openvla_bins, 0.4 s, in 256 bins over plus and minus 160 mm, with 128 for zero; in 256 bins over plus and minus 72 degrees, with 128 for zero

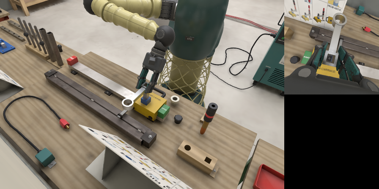R 12 -33 837, -35 90 27, -80 -43 42, 35. Base. Camera 1611, 1 -70 -71

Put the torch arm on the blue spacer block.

128 136 135 128 128 128 55 128 128 128
